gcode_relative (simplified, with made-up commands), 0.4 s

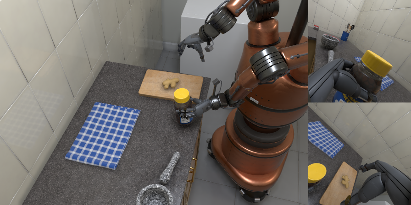R 458 -92 316, -1 1 -100, 53 -85 -1, 81, tips 13 -11 103, 20 86 105, 5 90 105, -9 34 55. L 526 -34 117, 53 -81 -24, -84 -54 0, 76, tips 12 5 105, 17 -86 105, 3 -81 107, -12 -80 104. Camera 997 665 1106, -28 -59 -75, -88 48 -5

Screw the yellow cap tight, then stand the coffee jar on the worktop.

T1 G91 G1 X-3.0 Y-2.7 Z3.5 A0.0 B0.0 C1.9 S80.6
T2 G91 G1 X-0.2 Y0.8 Z0.3 A0.0 B0.0 C0.0 S60.9
